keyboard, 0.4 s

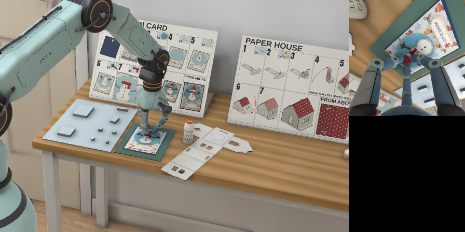R -25 989 1604, -1 100 0, -100 -1 -10, 19, tips 0 -17 146, 15 9 146, -15 9 146. Base. Camera 1014, 3 50 86, 100 -5 0

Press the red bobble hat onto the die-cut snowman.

> r2 z3 thumb 0 -1 0
